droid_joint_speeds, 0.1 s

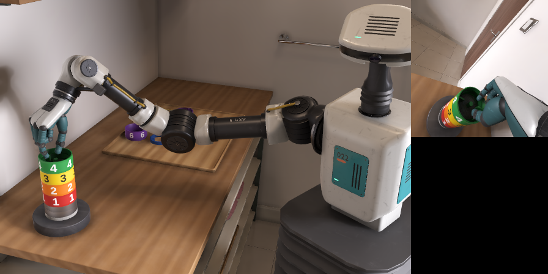R joints 68 53 66 56 -98 -28, 548 -589 1010, 6 0 -100, 97 23 6, 10, tips 15 29 125, 15 65 125, 7 44 69, -10 40 62, -22 39 55. Torso joints 227. Base. Camera 960 431 1543, -62 -67 -42, -74 67 4

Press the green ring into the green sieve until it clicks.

[-0.51, 0.04, 0.81, -0.53, 0.16, 1.58, 0.76, 0.000, 0.000, 0.000, 0.000, 0.000, 0.000, 0.000, 0.000, 0.000, 0.000, 0.000, 0.000, 0.006, -0.002, 0.009, 0.000, 0.000, 0.000, 0.00]
